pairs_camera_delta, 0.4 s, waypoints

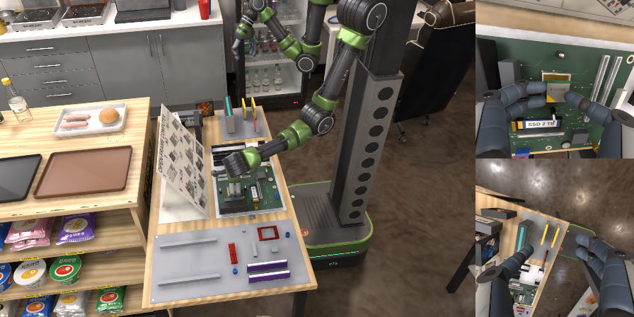R 37 -499 1755, 4 75 65, 86 -36 36, 65, tips 0 -42 145, 12 40 146, -12 40 146. L -16 121 1445, -1 68 74, -12 -73 67, 24, tips 0 21 129, 12 -20 130, -12 -19 130. Base. Camera 1068, -4 -75 -65

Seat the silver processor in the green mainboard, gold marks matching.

R: position x=+1 y=+0 z=+0 grip=+1 thumb thumb_x=+0 thumb_y=+0 thumb_z=+0 index index_x=+0 index_y=+0 index_z=+0 middle middle_x=+0 middle_y=+0 middle_z=+0 | L: position x=+1 y=-3 z=-3 rotation rx=+0.2 ry=+0.0 rz=+0.0 grip=-15 thumb thumb_x=+0 thumb_y=-4 thumb_z=-2 index index_x=+0 index_y=+0 index_z=-1 middle middle_x=+0 middle_y=+1 middle_z=-1 | base forward=+0 left=+0 turn_left=+0.0
